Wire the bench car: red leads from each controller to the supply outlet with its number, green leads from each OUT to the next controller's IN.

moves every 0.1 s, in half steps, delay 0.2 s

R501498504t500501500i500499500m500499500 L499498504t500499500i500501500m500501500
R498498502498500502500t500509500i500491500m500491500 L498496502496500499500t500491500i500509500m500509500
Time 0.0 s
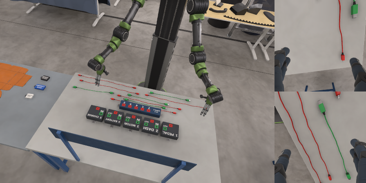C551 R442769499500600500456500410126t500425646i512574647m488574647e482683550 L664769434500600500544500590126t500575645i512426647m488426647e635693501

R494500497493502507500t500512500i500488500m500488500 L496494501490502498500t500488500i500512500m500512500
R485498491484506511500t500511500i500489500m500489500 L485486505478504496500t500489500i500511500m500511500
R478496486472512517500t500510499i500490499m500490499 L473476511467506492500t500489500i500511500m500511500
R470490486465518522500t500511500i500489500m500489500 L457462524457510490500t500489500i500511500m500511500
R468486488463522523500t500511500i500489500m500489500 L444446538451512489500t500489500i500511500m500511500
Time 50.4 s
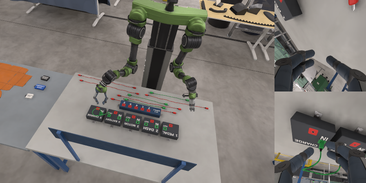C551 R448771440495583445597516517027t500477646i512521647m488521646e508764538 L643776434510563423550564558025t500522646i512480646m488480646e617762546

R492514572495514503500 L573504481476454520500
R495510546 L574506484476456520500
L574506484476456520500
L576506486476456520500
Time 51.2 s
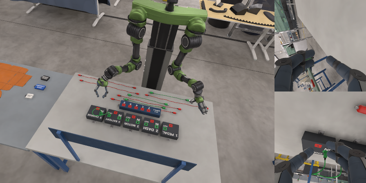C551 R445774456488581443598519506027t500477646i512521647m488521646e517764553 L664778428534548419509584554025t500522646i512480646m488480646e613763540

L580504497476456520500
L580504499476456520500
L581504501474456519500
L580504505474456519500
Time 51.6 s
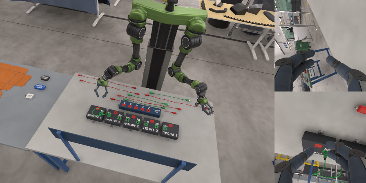C551 R445774456488581443598519506027t500477646i512521647m488521646e517764553 L676778427548542423489590543025t500522646i512480646m488480646e613764535

L582502508474456519500
L582502510473456521500
L581504512473456521500
L581502512473458521500
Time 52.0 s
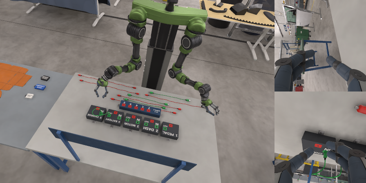C551 R445774456488581443598519506027t500477646i512521647m488521646e517764553 L690779427562538431469592523025t500522646i512480646m488480646e614764531

L581504514473458521500
L581502516472458521500
L580502519472458521500
L579502521472458519500
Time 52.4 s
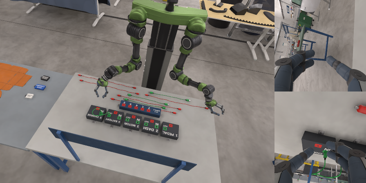C551 R445774456488581443598519506027t500477646i512521647m488521646e517764553 L703779429572536441456590502025t500522646i512480646m488480646e617765526

L579502523472458521500
L579502523472458521500
L579500525472460521500
L578502527472460521500
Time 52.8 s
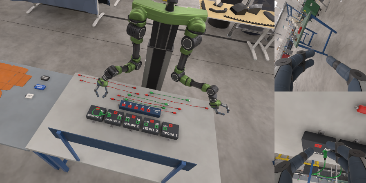C551 R445774456488581443598519506027t500477646i512521647m488521646e517764553 L715780432580537453449583478025t500522646i512480646m488480646e620765522

L578500529472460521500
L576502529470460521500
L576500531470460521500
L573500532470460521500
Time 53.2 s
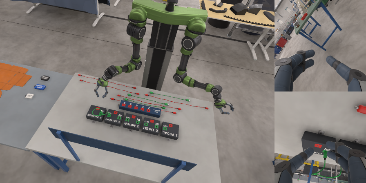C551 R446774456488581443598519506027t500477646i512521647m488521646e517764553 L726780436584539463447574458025t500522646i512480646m488480646e625765518

L573500534469460523500
L571500534469462523500
L570500536467462522500
L568500536468462520500
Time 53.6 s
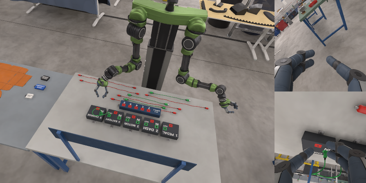C551 R446774456488581443598519506027t500477646i512521647m488521646e517764553 L738781440586544475451559436025t500522646i512480646m488480646e630764515

L565498535468464520500
L555500531474470517500
L542498524479476514500
hold
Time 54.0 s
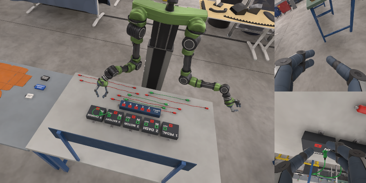C551 R446774456488581443598519506027t500477646i512521647m488521646e517764553 L749781446585551485461539417025t500522646i512480646m488480646e636763513

L512498511
hold
hold
hold
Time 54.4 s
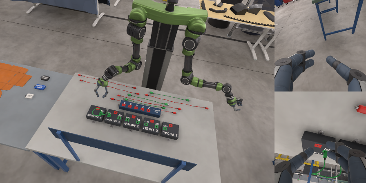C551 R446774456488581443598519506027t500477646i512521647m488521646e517764553 L754781449583555488466532411025t500522646i512480646m488480646e639762512

hold
hold
L498498502
R498500502
L496496501
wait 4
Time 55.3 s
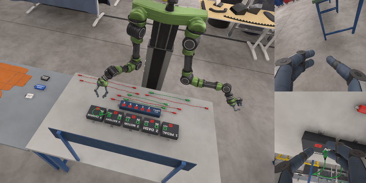C551 R445774456488581443598519506027t500477646i512521647m488521646e517764553 L753781449583554488466532411025t500522646i512480646m488480646e639762512

B500498500
B500492500
R497500504 B500482500
B500472500
B500463500
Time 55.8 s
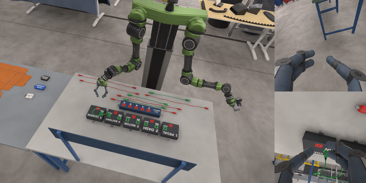C551 R444773456488581443598519506027t500477646i512521647m488521646e516764553 L752782449583555488466532411025t500522646i512480646m488480646e638762512

B500455499
L497496504 B500448499
B500442500
B501437500
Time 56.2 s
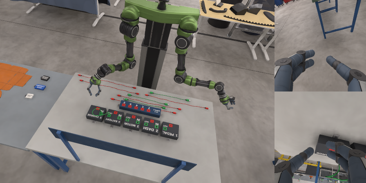C551 R427774460488581443598519506027t500477646i512521647m488521646e502764556 L735781452583555488466532411025t500522646i512480646m488480646e624762515

B501432500
B500429499
B500427500
B500427499
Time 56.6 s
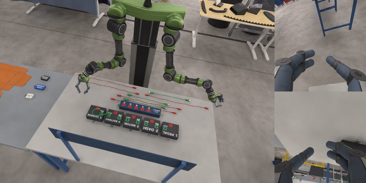C551 R402774465488581443598519506027t500477646i512521647m488521646e477764561 L710782458583555488466532411025t500522646i512480646m488480646e599762520

B500428500
B500430499
B501433500
B501438499
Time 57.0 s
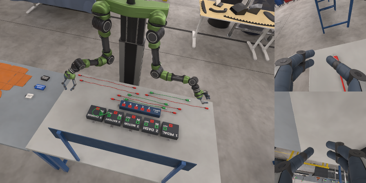C551 R375774471488581443598519506027t500477646i512521647m488521646e448764568 L683781463583554488466532411025t500522646i512480646m488480646e569762527

B500444500
B500451500
B500459500
B500468499
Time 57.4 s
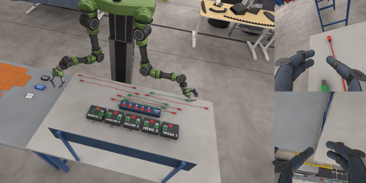C551 R347774477488581443598519506027t500477646i512521647m488521646e422764573 L655781469583554488466532411025t500522646i512480646m488480646e544762532

B500477500
B500486500
hold
hold
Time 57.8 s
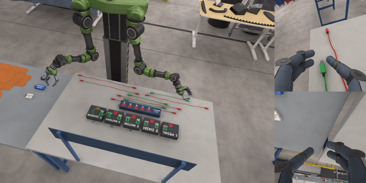C551 R335774480488581443598519506027t500477646i512521647m488521646e408764576 L643781472583554488466532411025t500522646i512480646m488480646e530762535

hold
hold
hold
hold
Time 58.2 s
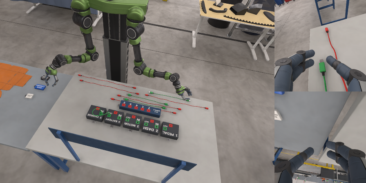C551 R335773480488581443598519506027t500477646i512521647m488521646e407764577 L643782472583555488466532411025t500522646i512480646m488480646e528762536

L497488506
L497484506
L498482508
L496488509
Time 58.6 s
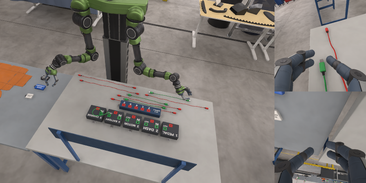C551 R334774480488581443598519506027t500477646i512521647m488521646e407764577 L642781472583554488466532411025t500522646i512480646m488480646e528762536

L496498509
L497510507
L497512504
hold
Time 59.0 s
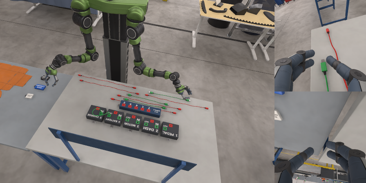C551 R334774480488581443598519506027t500477646i512521647m488521646e407764577 L642779473583555488466532411025t500522646i512480646m488480646e528762536

hold
hold
hold
L501518504499502504500
L503538505498504508500
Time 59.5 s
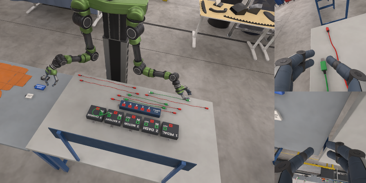C551 R334774480488581443598519506027t500477646i512521647m488521646e407764577 L642781473583555488466532411025t500522646i512480646m488480646e528762536

L505556505500506510500
L503564505500508510500
L501560504500506508500
L501552504t500496500i500503500m500503500
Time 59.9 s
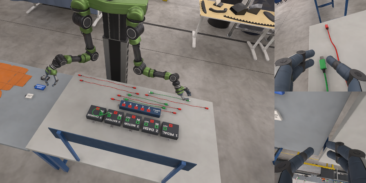C551 R334774480488581443598519506027t500477646i512521647m488521646e407764577 L642785473581557486464530412025t500522646i512480646m488480646e528762536

L499536504t500495500i500504500m500504500
L500524502t500495500
Lt500495500i500504500m500504500
Lt500495500i500504500m500504500
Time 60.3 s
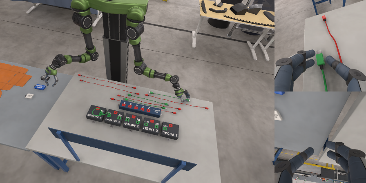C551 R334774480488581443598519506027t500477646i512521647m488521646e407764577 L643794473579560484460529413020t500519646i512482646m488482646e529762536

Lt500495500i500504500m500504500
Lt500499500i500504500m500499500
Lt500501500i500504500m500499500
Li500504501
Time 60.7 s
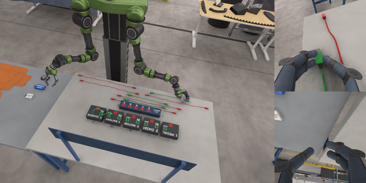C551 R334774480488581443598519506027t500477646i512521647m488521646e407764577 L643796473579560484460529413012t500514646i512486646m488485647e529762536

Li500504500
Li500505500
Li500506500
Lt500494498i500504499m500505499
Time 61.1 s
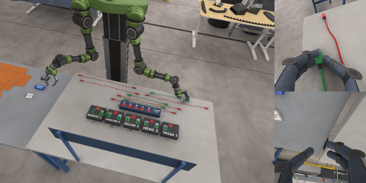C551 R334774480488581443598519506027t500477646i512521647m488521646e407764577 L643796473579560484460529413011t500514645i512490647m488483647e529762536

Lt500485493i500510495m500512496
Lt500476487i500515491m500520492
Lt500483491i500510494m500516493
Lt500485493i500506497m500518493
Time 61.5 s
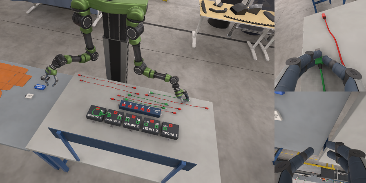C551 R334774480488581443598519506027t500477646i512521647m488521646e407764577 L643796473579560484460529413004t500512645i512496646m488484647e529762536

Lt500491497i500502499m500517493
L500494502t500493498i500501500m500516494
L500482502t500489495i500504498m500519492
L498462500
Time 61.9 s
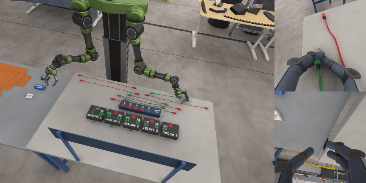C551 R334774480488581443598519506027t500477646i512521647m488521646e407764577 L643796473579560484460529413000t500508643i512501643m488483647e529762536

L495424493497500495500t500487494i500505497
L491390484496502491500m500519492
L485364473490504486500
L480354466489504482500
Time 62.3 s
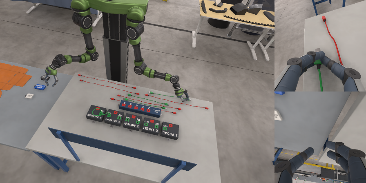C551 R335774480488581443598519506027t500477646i512521647m488521646e407764577 L643792473579560484460529413000t500509643i512501643m488483647e529762536

L475354459486504477500
L472358454484506477500
L471362452484506477500
L469364451484506477500
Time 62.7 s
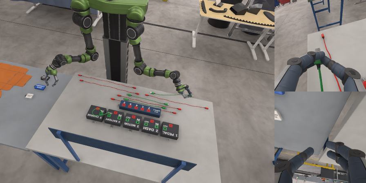C551 R334774480488581443598519506027t500477646i512521647m488521646e407764577 L640771468583552480461528412000t500509643i512501642m488483647e529762535

L466364453484506477500t500488495m500520492
L464364452482508476500
L462364454482508478500
L460366454480508478500
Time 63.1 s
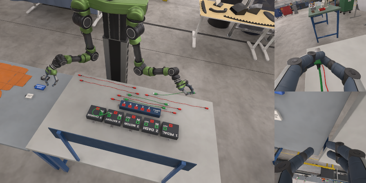C551 R334774480488581443598519506027t500477646i512521647m488521646e407764577 L636750460588540474462526411000t500509643i512501642m488483647e529762533

L458366453480508478500
L458366453479508480500
L456366455481510480500
L455366457481510480500
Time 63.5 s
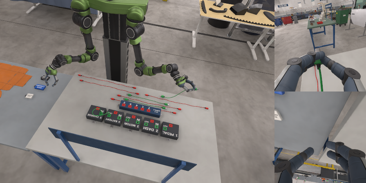C551 R334774480488581443598519506027t500477646i512521647m488521646e407764577 L630729452591526467461522410000t500509644i512501642m488483647e531761530

L451366456479510480500
L450368456479510482500
L446370453479510482500
L440372452479512484500
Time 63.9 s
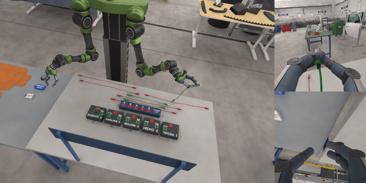C551 R334774480488581443598519506027t500477646i512521647m488521646e407764577 L624709445591513461459517411000t500509644i512501642m488483647e534759524

L435380447480512486500t500489496m500521491
L426388441480514486500
L417402433484518489500
L408416427485520491500
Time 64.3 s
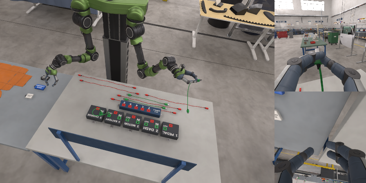C551 R334774480488581443598519506027t500477646i512521647m488521646e407764577 L617692438590502455456512411000t500509644i512501642m488483647e538755516

L401436420489522496500
L396454415492522498500
L391470410496524499500
L389482409498524502500
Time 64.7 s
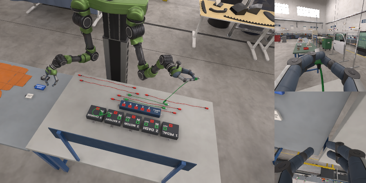C551 R334774480488581443598519506027t500477646i512521647m488521646e407764577 L602676425584493447447507415000t500509644i512501642m488484647e538752507

L385488411500524502500
L385490412502524502500
L382490414502524502500
L382490416502522502500
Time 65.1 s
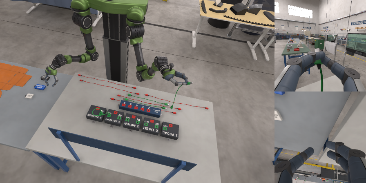C551 R334774480488581443598519506027t500477646i512521647m488521646e407764577 L586672411578492437438505422000t500509644i512501642m488484647e533749500

L379490418504522503500
L377492419504522501500
L375492421504522501500
L374492423504522501500
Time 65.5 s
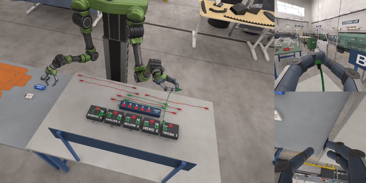C551 R334774480488581443598519506027t500477646i512521647m488521646e407764577 L568671397570494429429505430000t500509644i512501642m488484647e527747493

L374492427506522501500
L373492429506520501500
L371492432506520499500
L371492432506520499500
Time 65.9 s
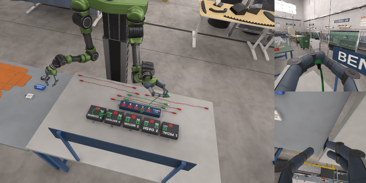C551 R334774480488581443598519506027t500477646i512521647m488521646e407764577 L549670384561496421421506438000t500509644i512502642m488484647e520743487

L368492436506520499500
L367492438508520500500
L367494440509518498500
L364494443509518498500i500505498m500521490
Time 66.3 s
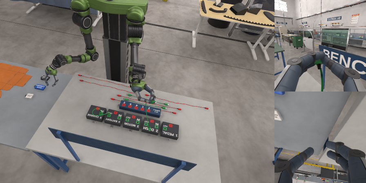C551 R334774480488581443598519506027t500477646i512521647m488521646e407764577 L529669373553498415416508447000t500509644i512502642m488484647e512738481

L364498445511518496500
L363500449511518496500
L363506451513518494500
L364514453513516494500
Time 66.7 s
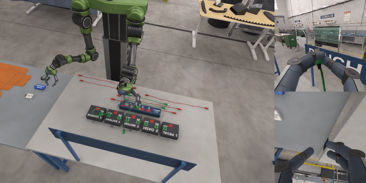C551 R334774480488581443598519506027t500477646i512521647m488521646e407764577 L508669364545502411411512455000t500510644i512502643m488484646e504733476

L366526458516516493500
L367538460518516493500
L368550466520516492500
L371560471520516490500
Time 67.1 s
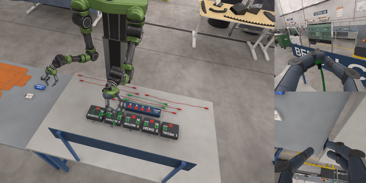C551 R334774480488581443598519506027t500477646i512521647m488521646e407764577 L487671356538507408408517464000t500510645i512502643m488484646e495727472

L376570476521514488500
L382578479523514486500
L387582484523512486500
L392578487523512486500
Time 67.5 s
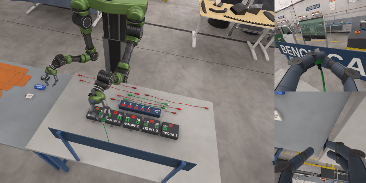C551 R334774480488581443598519506027t500477646i512521647m488521646e407764577 L467680350531515406407525474000t500510645i512502643m488484646e486722471

L410568493519510487500
L434550495514508490500
L462530499509506494500
L482516501
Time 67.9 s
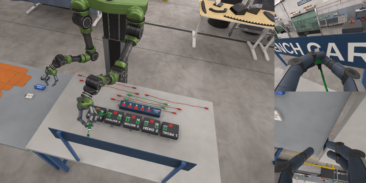C551 R334774480488581443598519506027t500477646i512521647m488521646e407764577 L450692347527524407408535483000t500510645i512502643m488484646e479718471

hold
hold
hold
hold
